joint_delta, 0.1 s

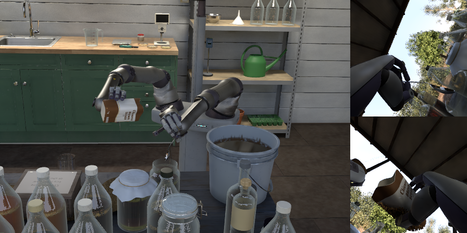R joints 2 66 48 136 57 -165, 830 -74 320, 92 38 -11, 4 17 98, 78, tips 18 1 137, 27 97 139, 5 93 138, -16 96 134. L joints -7 81 30 -143 48 94, 893 191 262, 66 65 -36, -60 17 -78, 0, tips 18 -41 112, 24 -58 113, 5 -37 101, -11 -28 77. Camera 2185 616 856, -89 -30 -35, -33 94 3

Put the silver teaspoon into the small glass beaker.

R500500500500500500484t499517500i500496500m500492499r500499500 L502501496483489494500t500500499i500501499m500500502r500500501
